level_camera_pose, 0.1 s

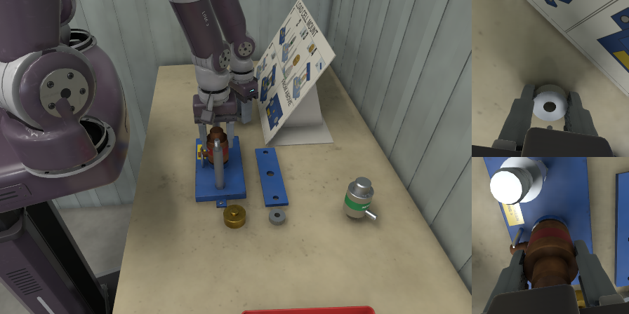R -55 525 644, 0 100 -1, 100 0 8, 52. L 7 592 852, 0 100 0, 56 0 -83, 35. Base. Camera 618, -1 67 75, 100 2 0
R486631411500600499600500508052 L502648463500600500556500417035 B500500500

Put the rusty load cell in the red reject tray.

R487627411500600499600501508034 L502648463500600500556500417025
